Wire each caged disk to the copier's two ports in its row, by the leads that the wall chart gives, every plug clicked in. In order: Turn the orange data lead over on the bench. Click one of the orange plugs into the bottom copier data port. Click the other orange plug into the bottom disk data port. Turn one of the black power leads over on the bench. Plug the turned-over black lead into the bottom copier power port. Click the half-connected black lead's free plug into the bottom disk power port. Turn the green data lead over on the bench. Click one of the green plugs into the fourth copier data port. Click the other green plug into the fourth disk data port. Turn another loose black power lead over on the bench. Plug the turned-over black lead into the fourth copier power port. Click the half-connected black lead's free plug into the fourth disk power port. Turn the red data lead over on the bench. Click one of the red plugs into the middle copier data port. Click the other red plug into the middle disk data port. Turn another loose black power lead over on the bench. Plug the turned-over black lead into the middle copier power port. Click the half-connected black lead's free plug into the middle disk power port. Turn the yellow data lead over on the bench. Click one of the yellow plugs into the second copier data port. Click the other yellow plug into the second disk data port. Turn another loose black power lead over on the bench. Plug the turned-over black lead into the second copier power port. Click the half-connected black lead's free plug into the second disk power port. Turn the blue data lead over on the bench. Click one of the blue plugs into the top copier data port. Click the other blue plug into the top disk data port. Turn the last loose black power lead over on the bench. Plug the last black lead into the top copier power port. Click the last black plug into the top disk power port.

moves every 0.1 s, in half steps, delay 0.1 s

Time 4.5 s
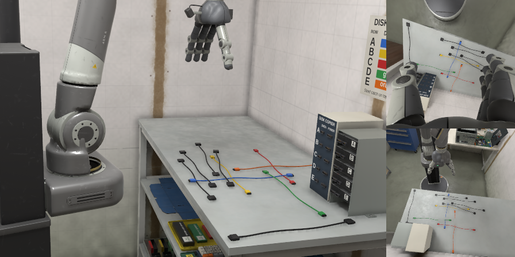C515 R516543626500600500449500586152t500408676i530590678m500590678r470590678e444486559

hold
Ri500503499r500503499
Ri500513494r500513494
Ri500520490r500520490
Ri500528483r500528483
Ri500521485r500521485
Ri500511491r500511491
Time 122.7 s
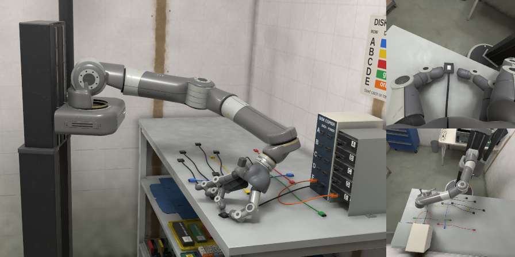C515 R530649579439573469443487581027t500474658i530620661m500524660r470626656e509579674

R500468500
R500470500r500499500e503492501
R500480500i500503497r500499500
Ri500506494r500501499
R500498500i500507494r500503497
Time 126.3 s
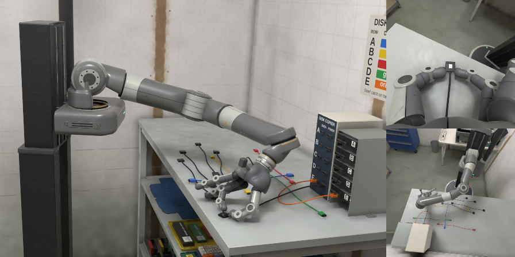C515 R531650579440573467441488579017t500478658i530625657m500518661r470625657e507592676

Rt500505497i500493506m500488493r500493506
Rt500507496i500493506m500486492r500493506
Ri500492506r500492506
Rt500509495i500492506m500485492r500492506
Ri500492506r500492506
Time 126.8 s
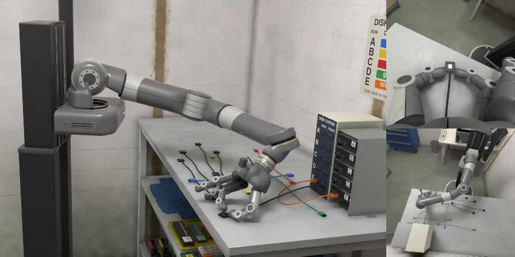C515 R531650579440573467440487579017t500478658i530616664m500518660r470619661e507591676

Ri500492505r500492506
R502498499i500492505
R503492497i500492505r500492506
R506482493i500492505r500492506
R513468490r500492505
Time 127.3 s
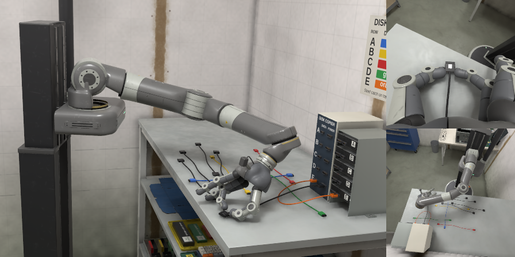C515 R531648579440573467441487579016t500478658i530603673m500518660r470612667e507590675

R525460481t500508497m500488494r500492505
R540456471t500505498m500492496r500492505
R552458464500496500500m500493497r500492505
R559462463500488500500m500492496r500494503
R561468469499476498500t500506497m500490495r500498501
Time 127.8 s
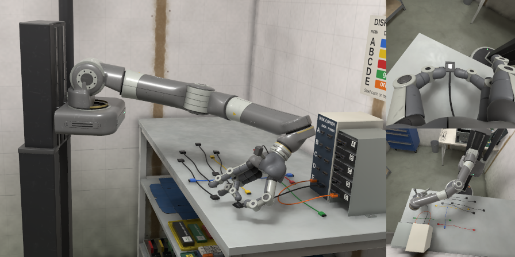C515 R543637571441572464438487577016t500478658i530599675m500518660r470600675e509581659

R559476480499464498500t500507496m500489494r500499500e503492501
R557482492499454498500t500508496m500487494r500498500e505500543
R555486502499448498500t500509496m500486493e503506576
R553488509499444498500t500509495m500485492r500497501
R551490514499444498500r500498501
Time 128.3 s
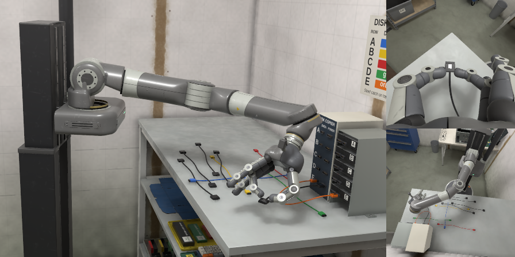C515 R559632568461573444411487544016t500478658i530599675m500517660r470597675e509580670

R548492517499444498500r500498501
R545496521499444498500
R545498525499444498500
R542498528499446498500
R538498530499446498500e485484569
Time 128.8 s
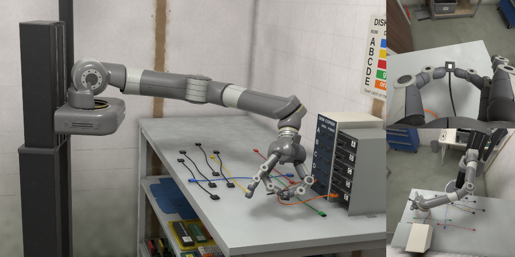C515 R571631573491574433401487499016t500478658i530599675m500517660r470595676e508578687

R539500532499444498500e484474562
R537502533499444498500
R535504533499446498500
R535504533499446498500
R530504531501450497500
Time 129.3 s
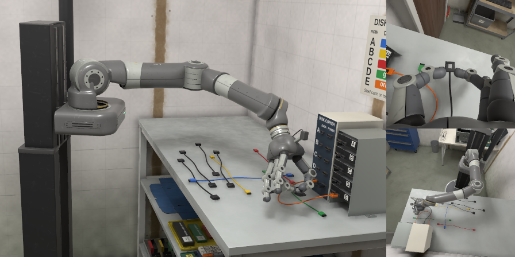C515 R584631582530573439417488445016t500478658i530599675m500517660r470595676e504564701

R527504530501452497500
R525506529500456500500
R522506528500458500500e497424465
R519506527502460499500e497430456
R517506526502458499500
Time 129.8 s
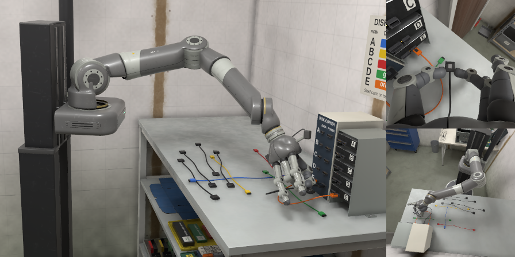C515 R592633590552573457446489416016t500478658i530599675m500517660r470595676e503542694

R518510527502456499500
R520510529502454499500
R520512529502450499500
R521512524502446499500
R523512521502444499500
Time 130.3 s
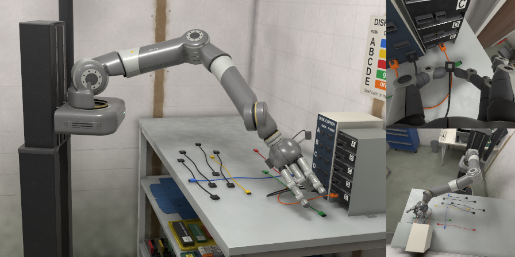C515 R598636598566573484489489401016t500478658i530599675m500517660r470595676e505540684

R525514518503450501500
R526514516503458501500
R528512515503468501500
R526512511503480501500e509528468
R521510509
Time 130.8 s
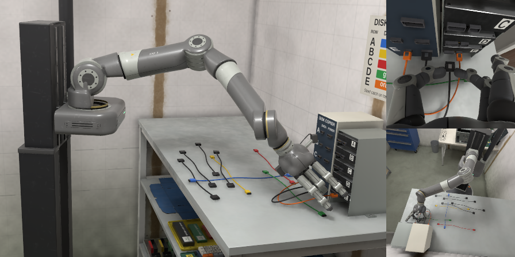C515 R605639603567574509524490403016t500478658i530599675m500517660r470595676e507545670

R515508505502498499500t500508496m500488494
R510502503t500505497m500492496r500499501
Rm500493497
Rr500499500
R498500501
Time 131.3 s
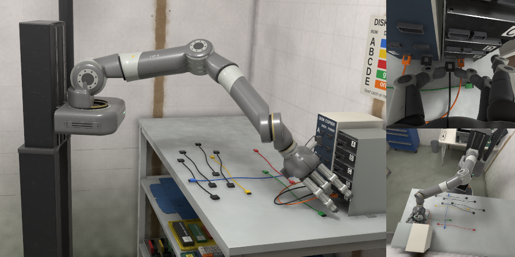C515 R608640604567573510525490404016t500478658i530599675m500518661r470594677e508547669

hold
hold
R502500499501500502500
R503500501
R504500500503500503500
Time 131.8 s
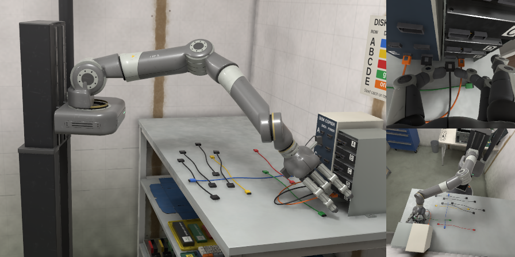C515 R608640604567574510525491404016t500478658i530599675m500518661r470594676e508547669

R504500500505502502500
R504500499503502503500
R504500499503500503500
hold
hold
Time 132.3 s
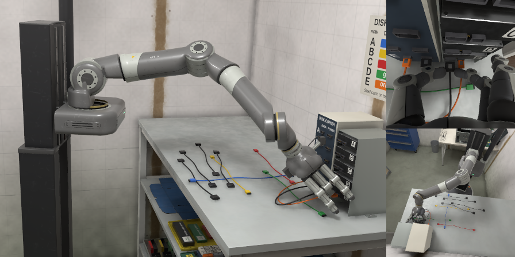C515 R609640604565575512524495403016t500478658i530599675m500518661r470594676e508548667

hold
hold
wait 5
R501498502
R503498501500502500500
R503498501
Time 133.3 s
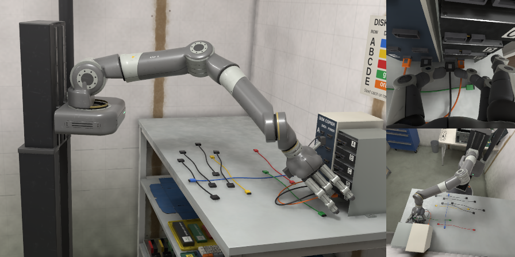C515 R609640604565575512524495403016t500478658i530599675m500518661r470594676e508548667

R503500501
R504500500
R504500500
R505498502
R505498502
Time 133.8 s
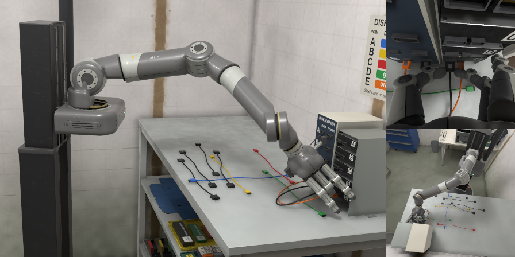C515 R610640604565575512524495403016t500478658i530599675m500518661r470594676e508549667

R505500502
R505500502m500491496r500501500
Rt500506497m500490495
R503500503500500500500t500507497m500489495
Rt500508496m500487494
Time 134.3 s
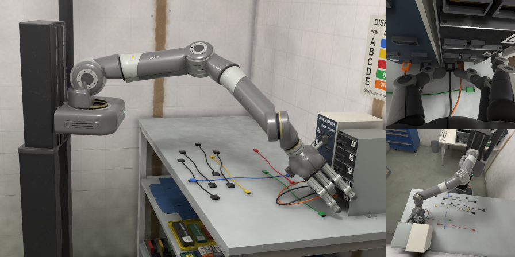C515 R611639604565575511523495403016t500478658i530599675m500517660r470595676e508549667

Rt500509495m500486493
Rt500510495m500485492
Rt500508496m500488494
Rt500503499m500496499
Rt500499500m500501500
Rt500498500m500502500
hold
Rt500499500
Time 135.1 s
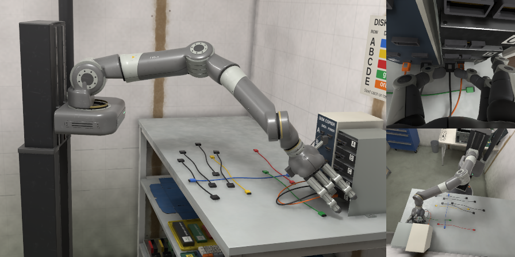C515 R611639605565575511523495403018t500477658i530599675m500518660r470595676e508549667

R500500500497500499500
R495502498490498496500
R488502496480496493500m500502501
R483504494475494493500m500501500
R485504495475494493500t500505500i500525482m500496500r500530481
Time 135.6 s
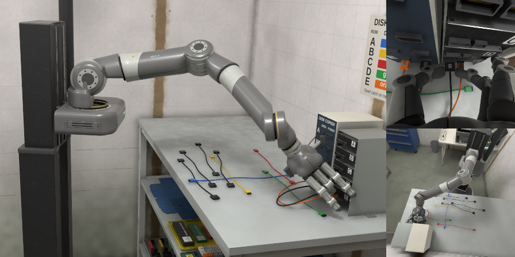C515 R610639604567574507525486404019t500477658i530599675m500519660r470595676e508548670

R490506496483498496500t500506500m500495500
R496506500m500495500
R500508500t500500499m500499499
R502508499t500503498i500500501m500493496r500500499
R500508500t500502500i500501499m500499500r500501499
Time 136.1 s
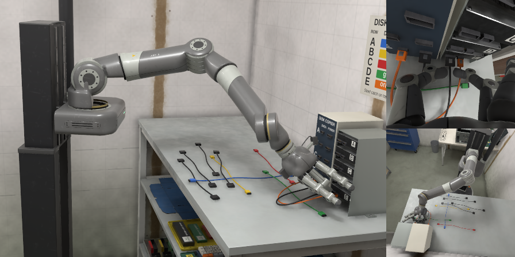C515 R608641603570572500526474407010t500481658i530624658m500515660r470624658e508547675

R500506500t500503499i500499501m500494498r500500499
R500504500t500501501i500502499m500502502r500504496
Rr500505496
R505502502r500503497e502512506
R510502503r500504496e502514506
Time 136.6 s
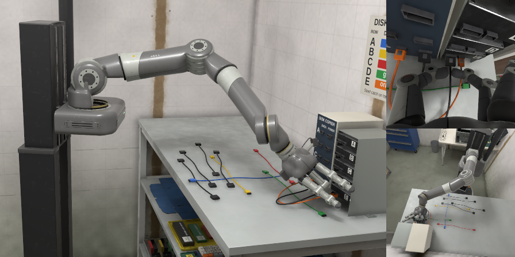C515 R608642603569572500526474407006t500484658i530624657m500513660r470622659e508549675

R512500504r500502498e502506499
R515498505i500502498m500502500
R517498506
R520498507t500500501m500502501
R523498508501500497500t500500502
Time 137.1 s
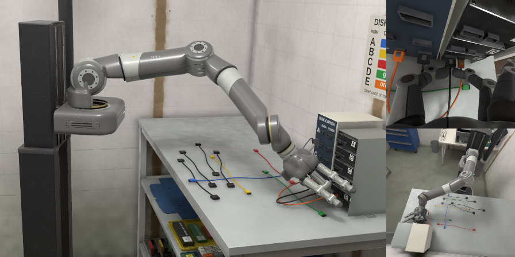C515 R609642603569572499526474407006t500484657i530623659m500514659r470625657e508549675

R527498508
R530498510t500500501i500501499m500499500r500499501
R530498511t500502500i500498501m500495498r500494505
Rt500504499i500494505m500492496r500493506
R527496513i500492506m500492496r500492506
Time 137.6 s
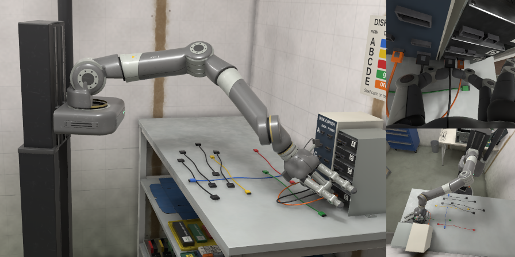C515 R610642603569572500527474407003t500485655i530619662m500511658r470622659e508550674

R523494508i500494505m500494497r500492506
R516494507t500503501i500496503m500496499r500492506
R504492505t500502501i500498501m500497499r500492505
R494488502t500502502m500498500r500493504
R487484499t500498502i500503498m500502500r500501500
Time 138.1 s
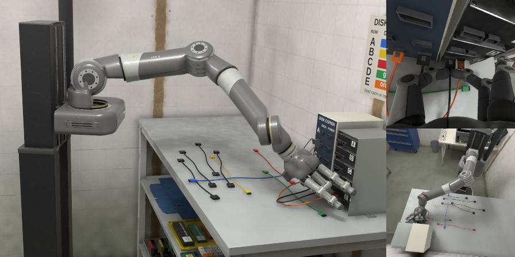C515 R609642604570572500527474407001t500486655i530609670m500510658r470609668e508548675

R483480496t500493502i500511492m500508501r500510493
R483482496t500489501i500511492m500513501r500514490
R490488496t500490501m500512502r500512490
R494494496i500505496m500507501
Ri500505496
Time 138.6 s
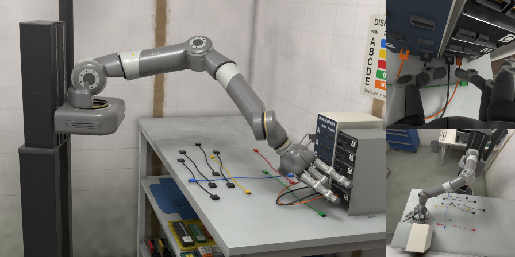C515 R606638603570571500526474407022t500476658i530619662m500522660r470622659e507545676

R501500502i500505496
Ri500503497
hold
hold
R492488497t500502500m500497499
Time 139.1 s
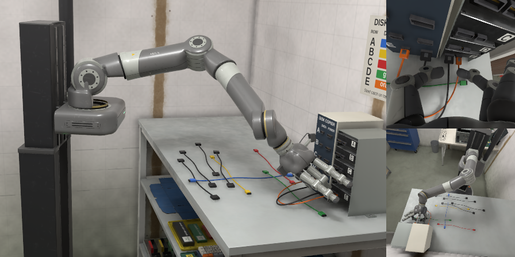C515 R606638603570572500526474407026t500474658i530624658m500523660r470624657e507545676

R483474494t500509496i500496504m500487494r500496504
R471454492t500503499i500501500m500496498r500500501e489466511
R459440490t500509496i500496503m500488494r500496504e485454510
R451436485t500500502i500502498m500504503r500502498e480446508
R446436485t500502500i500501499m500496500r500500499
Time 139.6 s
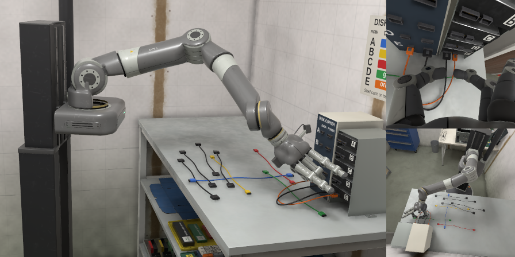C515 R598627601570571500526474407009t500481655i530620661m500513655r470622660e503534678

R446440483t500497502i500503497m500506504r500503497
R448444484i500505496r500505496
R459458489r500503497
R473472492t500499501r500503497
R488486496m500501501
